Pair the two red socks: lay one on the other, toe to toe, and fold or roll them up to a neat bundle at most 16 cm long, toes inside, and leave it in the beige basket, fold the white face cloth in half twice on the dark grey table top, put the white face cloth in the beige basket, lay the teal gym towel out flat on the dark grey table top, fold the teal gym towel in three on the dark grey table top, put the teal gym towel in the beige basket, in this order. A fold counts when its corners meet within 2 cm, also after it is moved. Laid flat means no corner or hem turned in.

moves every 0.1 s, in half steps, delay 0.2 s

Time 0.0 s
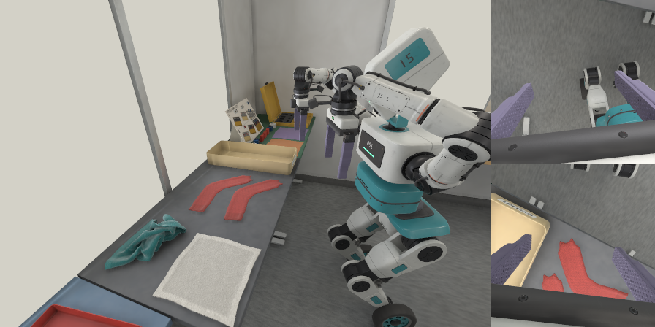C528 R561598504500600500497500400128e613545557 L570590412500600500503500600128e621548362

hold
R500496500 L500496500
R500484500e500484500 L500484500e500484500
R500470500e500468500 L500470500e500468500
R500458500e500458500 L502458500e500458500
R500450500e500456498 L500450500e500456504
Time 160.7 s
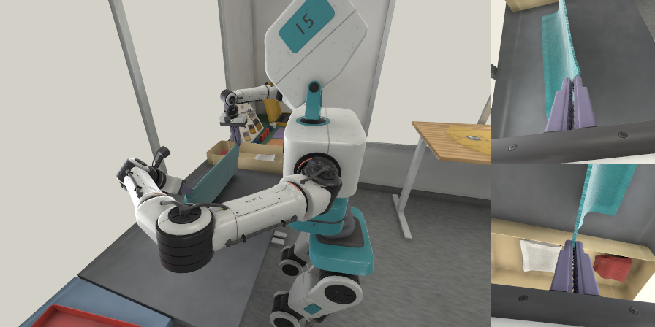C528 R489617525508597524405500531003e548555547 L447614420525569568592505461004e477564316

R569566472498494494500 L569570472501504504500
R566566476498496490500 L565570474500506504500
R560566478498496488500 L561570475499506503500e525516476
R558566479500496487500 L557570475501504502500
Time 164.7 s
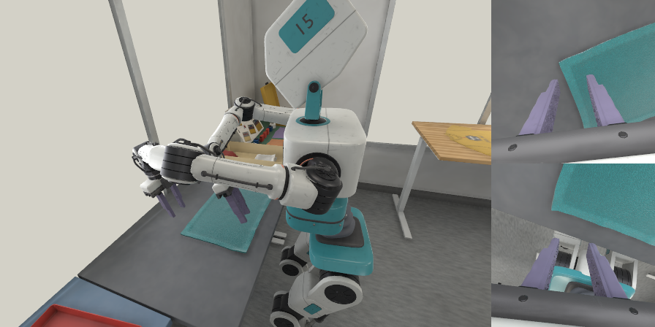C528 R494637406539590481524510597044e498559486 L427637423518598504548488587043e465555366

hold
hold
L498498501
hold
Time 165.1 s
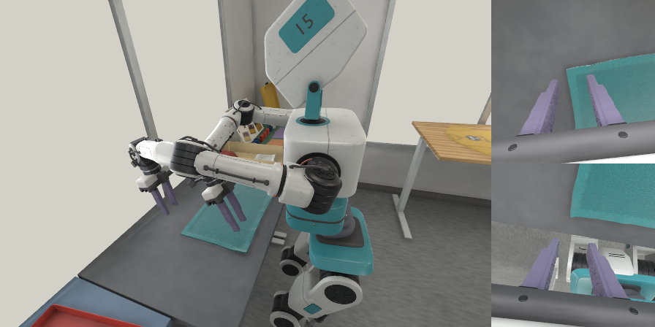C528 R491636398539590478537506593044e497560478 L422637424516599499535495593043e466558375

L500500500
hold
Re497522510
Re495544515
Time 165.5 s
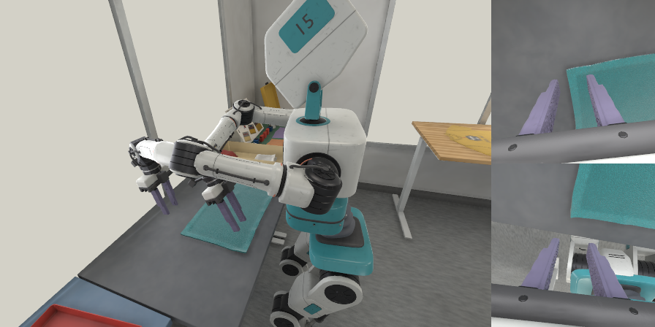C528 R491636398539590478537506593044e497560478 L422637424516599499536495593043e466558375

Re494558513
Re495568510
Re496566508
R500502500e501564502 L500502500e500500500
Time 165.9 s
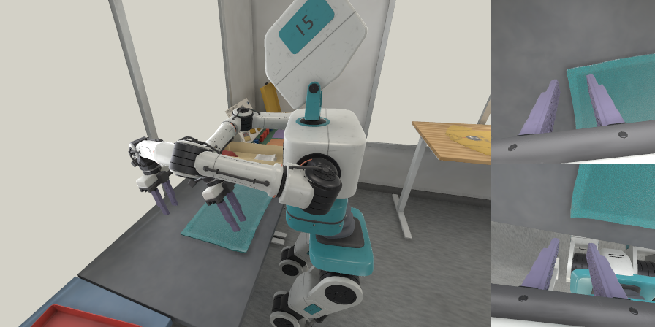C528 R491636398539590478537507593044e496572481 L422636424516599499536495593043e466558375

R502520499502500499500e502566493 L508522497499500496500e499516496
R503546497506500498500e502544482 L517546494498502494500
R505566496510500498500 L526566490499502492500
R507576495513500500500 L529578487499500492500
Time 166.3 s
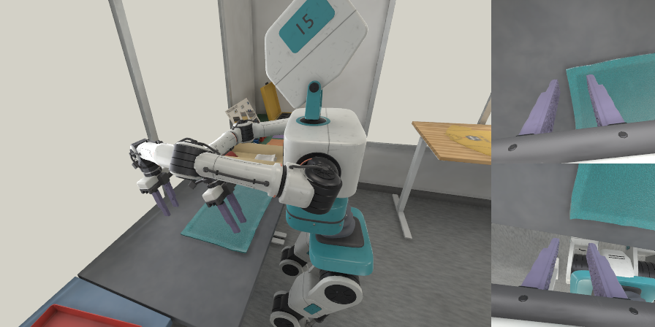C528 R491639398539590479538506592044e496581481 L423640424517598498536495593043e465559375

R505580496512498498500e506538464 L530580489497500492500
R503578497512498498484e510542462 L528578490497502492485
R503566497508500499500 L519566493500502494500e496546500
R502550499503500501470 L508552497501500497471
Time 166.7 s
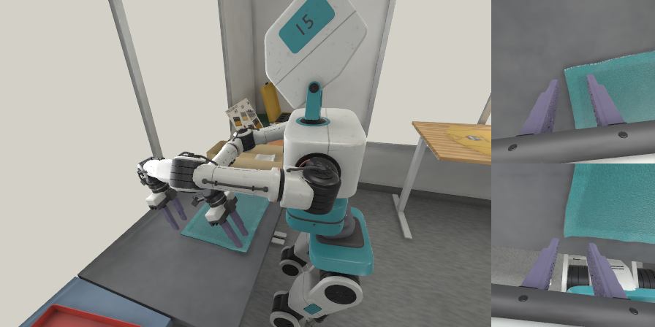C528 R492658397541590488537495593044e497591472 L430659421524597496537495593043e464569373

R501530504503500501500 L503530503
R503510509504500499490 L504510511502500499462
R506504515504500499493 L504504511504500499500
R506504515506498498493 L504504511506498498500
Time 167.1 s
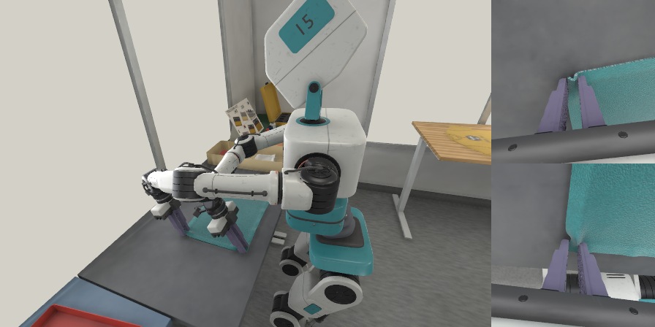C528 R493665397541591490537493593014e498594470 L432665422525597497537493593006e463575373

R506504517506498498493 L507504514506498498500
R506504517506500498500 L507504514506500498500
R503504514504500499500 L504504511
hold
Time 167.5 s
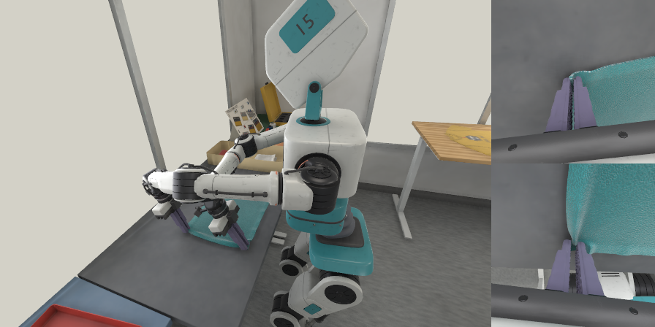C528 R494665400543590494536489593008e498594470 L433665424527596501536489593004e463575372

L501504504
hold
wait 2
R506484515501500504500 L506484515500500500500
R514464531502500506500 L514464531
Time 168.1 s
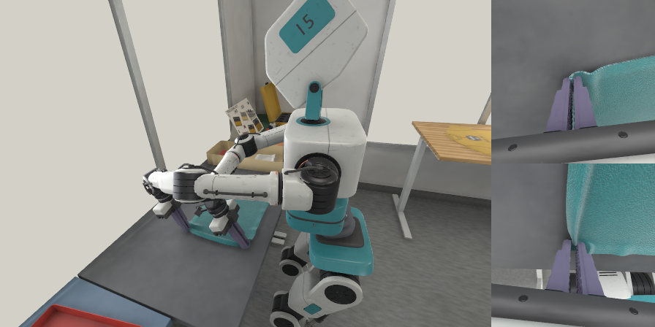C528 R494665401543590495535488593009e498594471 L433665425527596502536488593004e463576373

R519448546503500509500 L521444550499500503500
R526440559504500511500 L525438563
R529442568503498514500 L529442572503500501500e512466545
R530452576506498515500 L531452578506500498500
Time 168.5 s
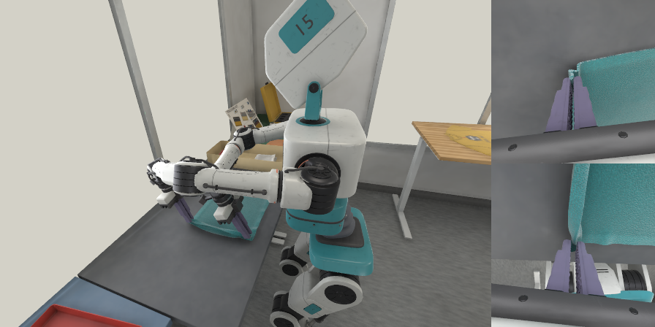C528 R497656408538593497536489593009e497589479 L436657433526597501536489593004e464572375

R534462579506500515500 L532462582508500497500
R535474583506500515500 L536474587510498498500
R534488586506498517500 L538490591515498499500
R534502586508498516500 L535504589517498500500
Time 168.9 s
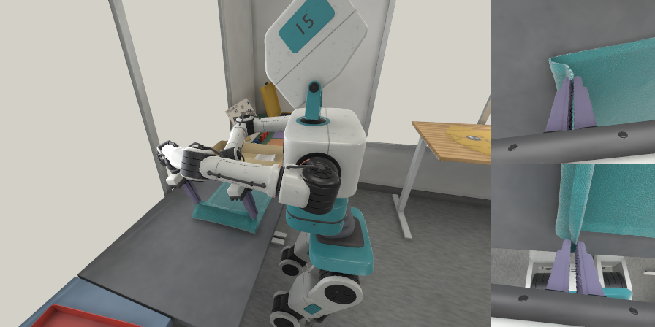C528 R504647425526597499537491592009e499580497 L443647451527596505536485592004e467567386

R535516583507500514500 L534516586520496501500e510512528
R533522577507500514500 L532524582520496501500e510514522
R525520563504498511500 L525520568516498503500e509512520
R518514542503498508500 L517514547513498501500e504510511
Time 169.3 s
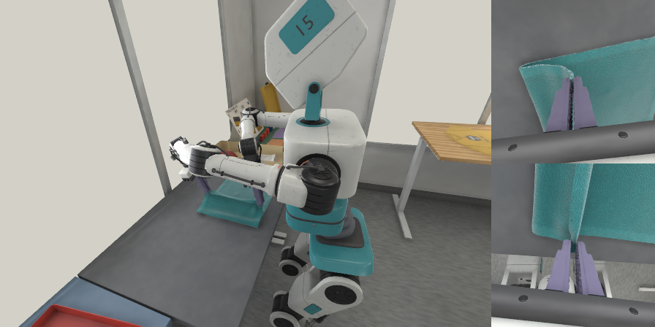C528 R512648443513599504538492592009e505577514 L451648470526595517534475591004e470570394

R511510524503500503500 L509510524
hold
hold
hold
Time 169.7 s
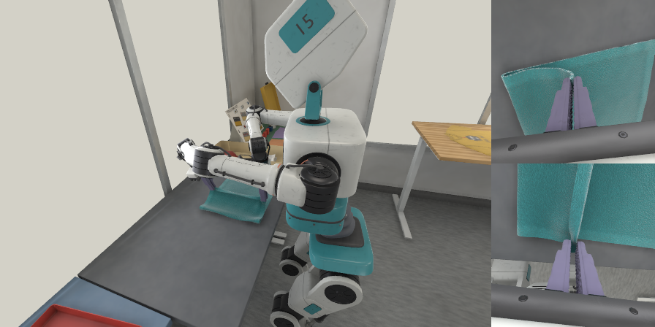C528 R515651451507600506538492592009e511576522 L455651479525594524533468589004e472572397

hold
hold
R501516515504500500500 L501516515506500504500
R502532529508500504500 L504532528510498509500
R504542533508500504500 L505540532509498512500
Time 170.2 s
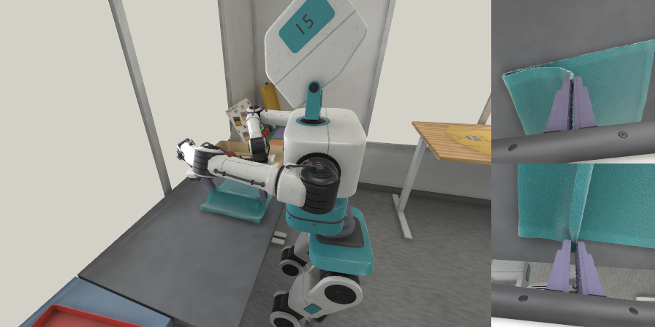C528 R515651452508600506538491592009e511576522 L454651479525594525533468589004e472572397

R504542528507500502500 L504540528508498510500
R501540521505500502500 L503540520507498506500
R501536515503500503531 L500534513503498503536
R503522514 L503516514
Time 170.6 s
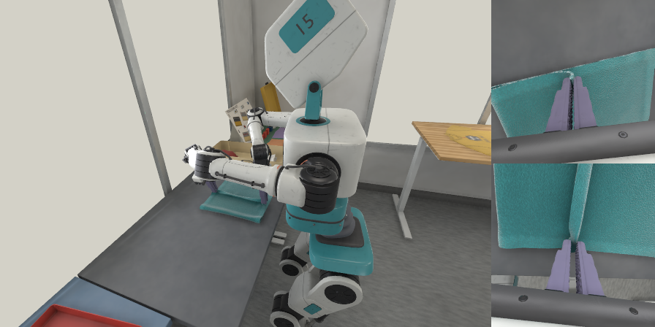C528 R516660458506599512538487592009e512580524 L456660485518594530534465587004e472576398

R506506515 L506500517
R506500511 L506498511e503510503
Le498520494
Le497526491
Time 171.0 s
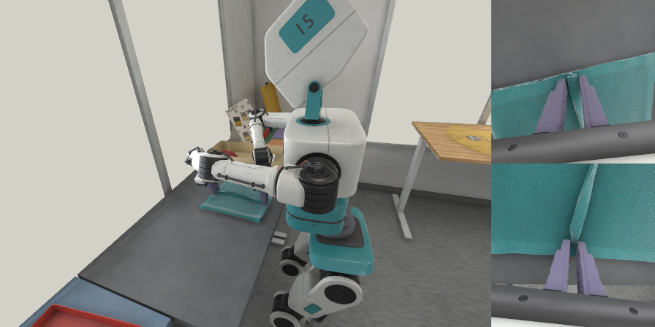C528 R517664461505599513538486591021e514582526 L456662488517594531534465587031e474579401

Le498532490
Le499534492
Le502532493
R500500500499500498520 L500502500500500500520e504532499
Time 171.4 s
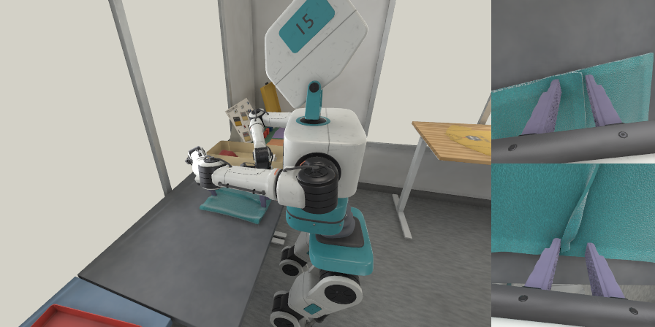C528 R517663461505599513538486591039e515582526 L457662488517593531534465587039e474584399

R503500508 L502500506e507522502
R506500515500500500500 L505498513e510512511
R507498519 L508496516
R508498521 L509498520
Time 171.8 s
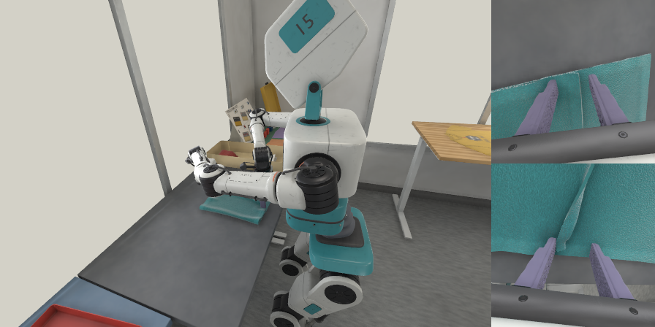C528 R517663463505599513538486591059e515582527 L457661490517593532534464587058e475590399

R509494524 L509494524
R512490526 L510488526
R509476524504500492500 L510476526511498502500
R508462521505500485500 L508462523522498502500
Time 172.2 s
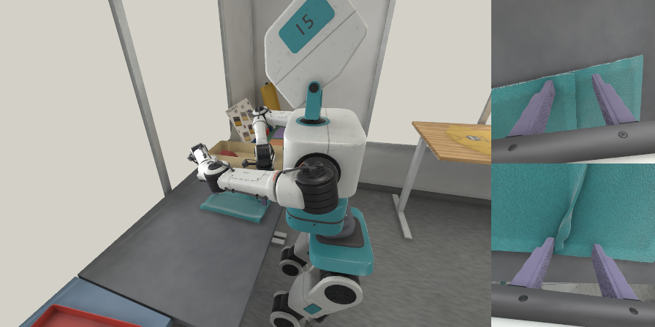C528 R519662467505599513538487592059e519581532 L459660494517593531534465587059e478589404

R506460515505502483500 L502460512524498502500
R503462509503500484500 L503462508522498502500
R487456505502496493500 L490458491510494503500
R466448500497492503496 L474452469495490504496
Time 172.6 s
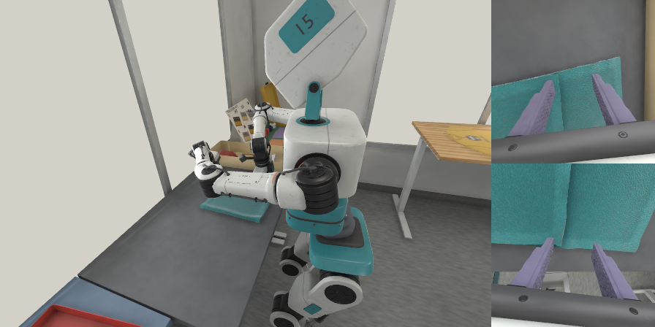C528 R521654472516598515536480591059e522576534 L460652498514588546534452581059e472590395

R446442499491484510500 L451448448484482508500e482448479
R435442498487476516492 L432450431475476513492e485438482
R433462497484470521500 L415466420470470517500e491438486
R437486496485468523496 L408488419469464520496
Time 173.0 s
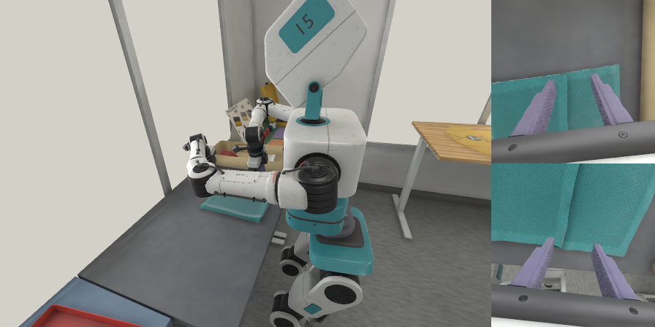C528 R512643471510599512529486595059e523570535 L452642490505591541527459587051e469583390

R437496498486468525500 L404498418470462522500
R439498497486466526496 L406498418471462526496
R445496495487466528500e536508523 L404494420472462527500
R452492496489468528500e538506522 L408494425474464529500
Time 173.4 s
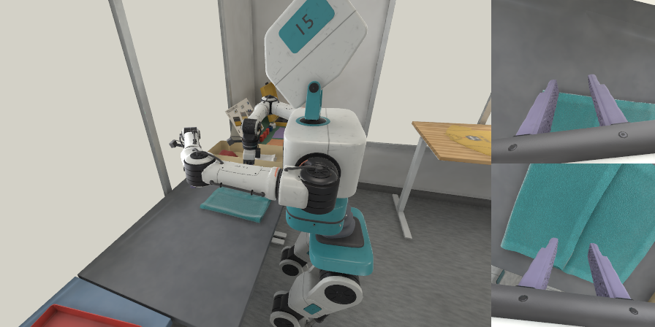C528 R498639471491600501506500600044e529569540 L432639472482597518506483598043e468573389

R471490496491474522500e538502522 L423490443480470527500
R490488497494480517500e537502520 L443488466486478520500
R499490498498488511500 L468490484492488512500
R502494499500496504497 L490496495498496505500
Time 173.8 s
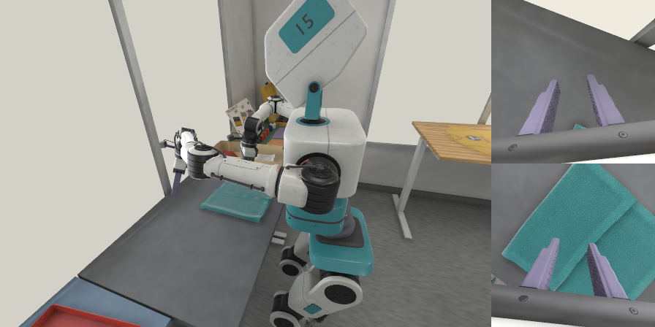C528 R490638470475596489483506598044e537571545 L414638458462592495483499599043e469569392

hold
hold
hold
hold
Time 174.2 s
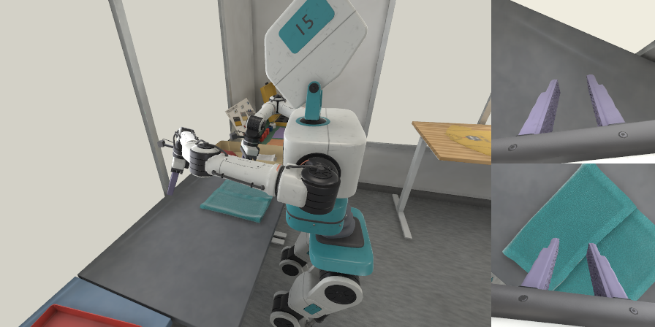C528 R490636469472595488479506598044e540571546 L412637456459591491480500598043e471569394

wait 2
B500500497
B498500489
B495500476
L503498503 B493500462
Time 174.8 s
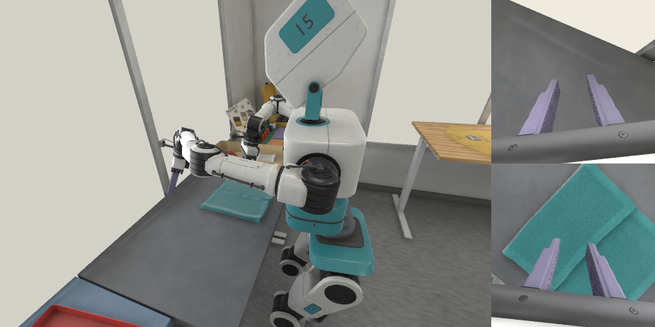C528 R490636470472595488480506598041e542571546 L412637457459591492480500598043e470569395

R501500502 B491500450
L502500504 B490501440
R501500502500502500500 B488501433
B487501428
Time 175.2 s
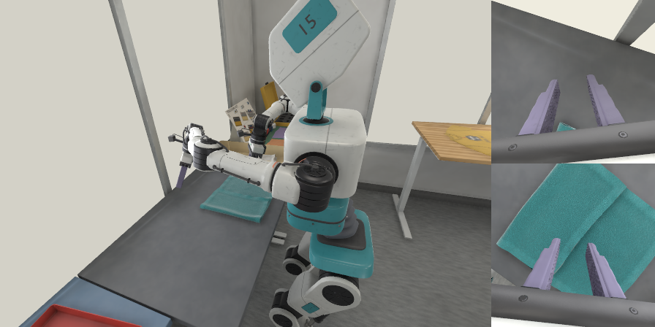C528 R499636477471595491490506599041e557571548 L420637473458591496490500600043e472569404

B487501426
R502500499 B487501427
B488501430
B489501435
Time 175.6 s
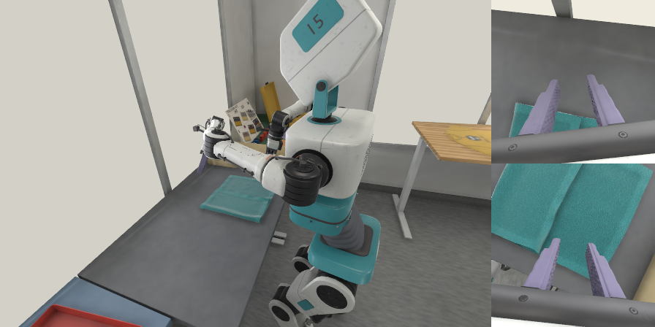C528 R519636489469595498513507599041e591571545 L441637501458591505512500599043e477569424

B490500443
B492500454
B494500466
R497500500 B496500480
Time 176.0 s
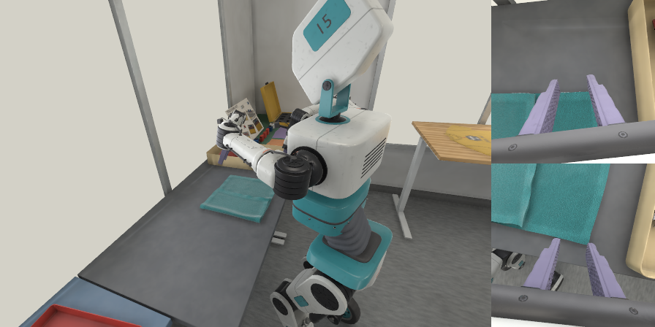C528 R540636495469595504532507595041e622571536 L466637523460591513531500595043e485569440

L497500498 B498500492
R497500500 L497500498
hold
hold
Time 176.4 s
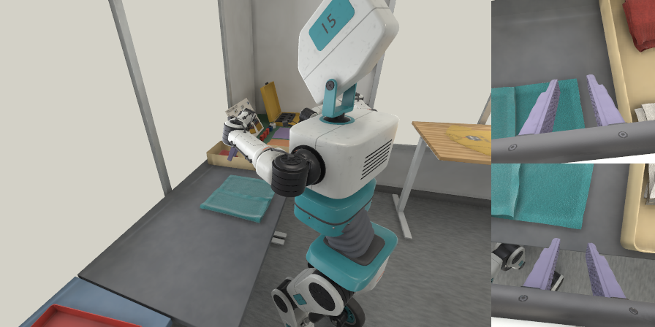C528 R547636496470595506539507592041e632571531 L475637529461591516538500592043e489569445

L500500500
hold
hold
L490504480496500495500
L479508458492500487500
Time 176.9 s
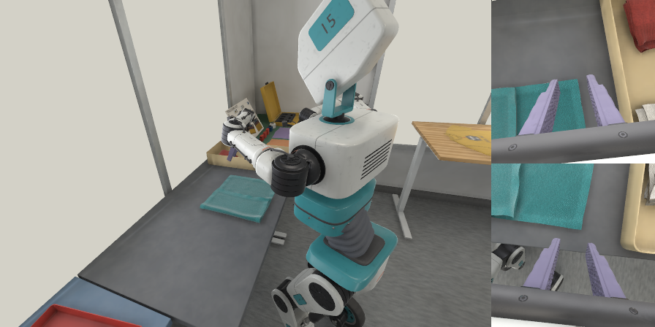C528 R547636496470595506539506592041e631571531 L475637529461591516538500592043e488569445

L465512436488500479500
L460516422486502475500
L456522417484502474500
L458528418484500474500e449512454
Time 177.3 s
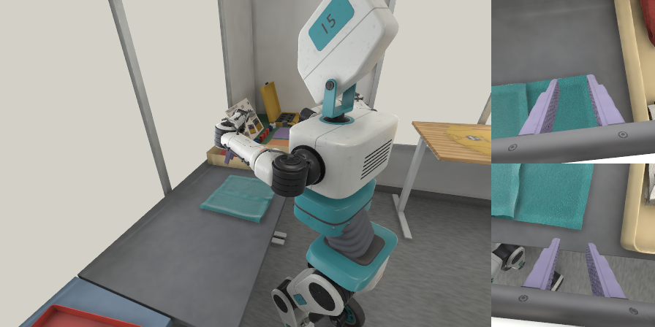C528 R547636496470595506539506592041e631571531 L470638521469595511538502592043e480570439

L460534422483500476500e459514454
L462536429486502478500
L471534445490500483500
L481526462491500489500
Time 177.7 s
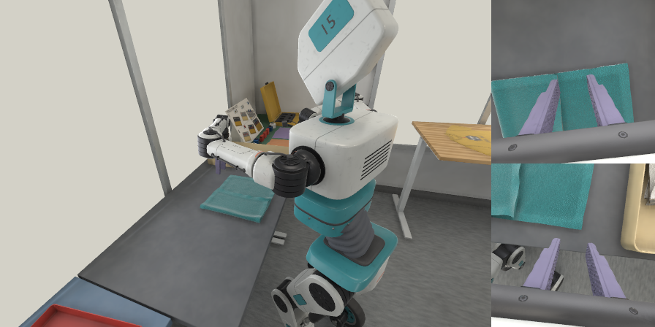C528 R547636496470595506539507592041e631571531 L461644503488599500540505592043e468572428

L491512481495500494500
hold
hold
L500500500
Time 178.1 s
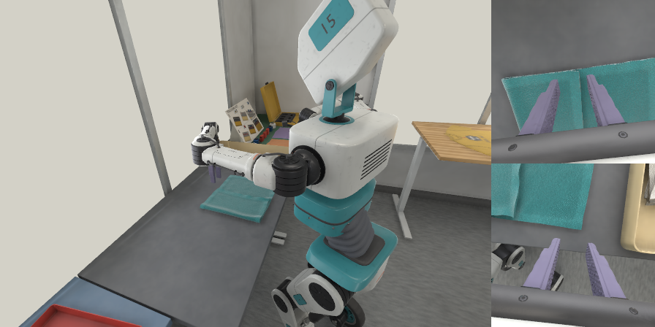C528 R547636496470595506539506592041e631571531 L457649494498600494541506591043e464576423

L501504498
L507524497
L512548497
L513558495
L511556495
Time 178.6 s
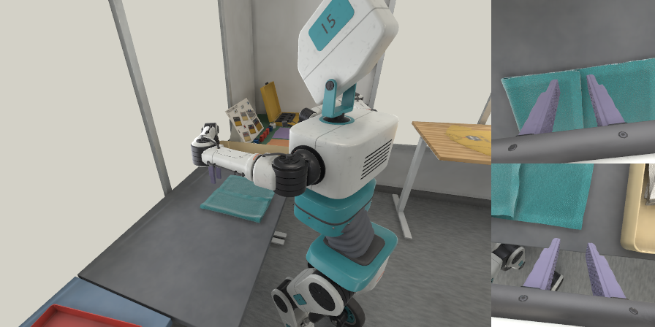C528 R547636496470595506539506592041e631571531 L457651494498600494541506591043e464577423

L507546497
L503532500501500498484e502508501
L497516493e496502492
L494504488502500501470e489500485
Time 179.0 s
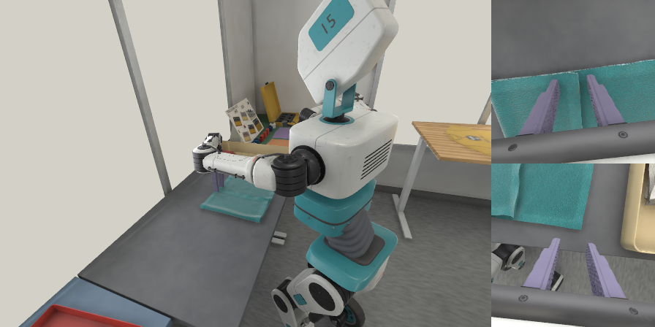C528 R547636496470595506539506592041e631571531 L459663493498600494540506591043e465583423

L493502485
L493500485500500500490
L493500485498500499491
L493502485498500499493
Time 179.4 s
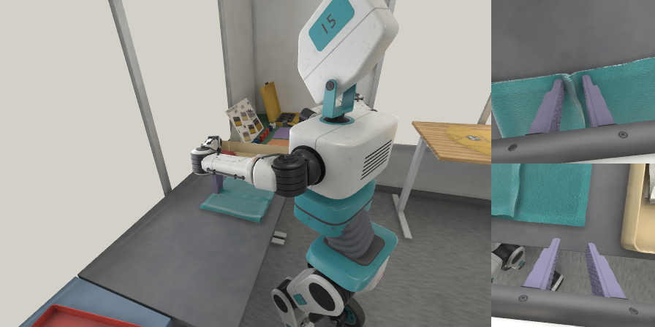C528 R547636496470595506539506592041e631571531 L459665491497600495541506591019e463583421

L497500490500500500493
L498500496500500500490
L500500500500500500490
L502500501500500500495
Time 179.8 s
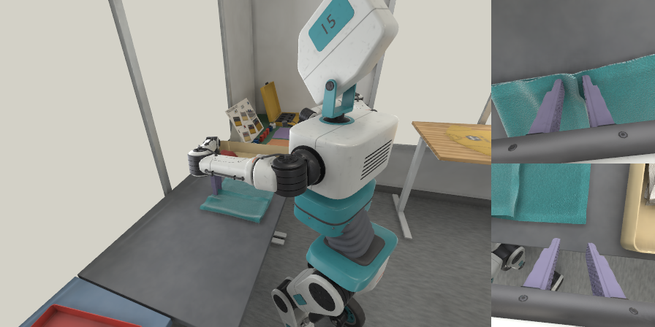C528 R547636496470595506539506592041e631571531 L457665488498600495541506591029e461583418

hold
hold
hold
L500502500500500500493
